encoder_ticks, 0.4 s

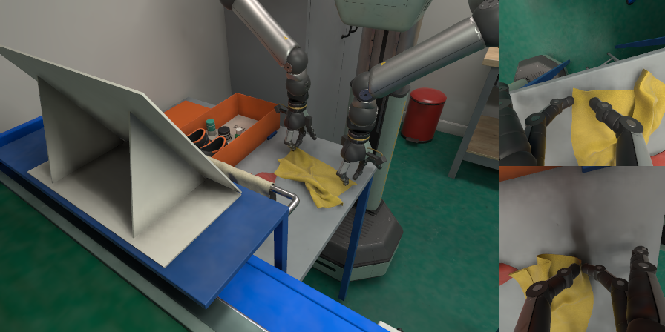R joints 85 21 -125 106 -56 -14 -2, 412 -104 37, 1 0 -100, -99 10 -1, 0, tips 0 -11 143, 23 84 143, 0 7 145, -23 87 141. L joints 84 23 -124 97 -55 -9 -37, 460 123 25, 0 -1 -100, 94 -34 0, 22, tips 0 20 145, 23 -103 129, 0 -20 147, -23 -103 129. Torso joints 887. Base. Camera 1274 372 711, -62 -49 -61, -59 80 -5
3021,2286,627,3257,1414,1886,2029,0,0,-11,143,23,84,143,0,7,145,-23,87,141,3005,2307,642,3151,1428,1941,1623,22,0,20,145,23,-103,129,0,-20,147,-23,-103,129,887,0,0,2048

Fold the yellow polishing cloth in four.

3021,2286,627,3257,1414,1886,2029,0,0,-7,142,23,89,139,0,-1,141,-23,90,139,3000,2308,640,3150,1436,1933,1619,28,0,23,145,23,-103,129,0,-22,147,-23,-102,129,887,0,0,2048
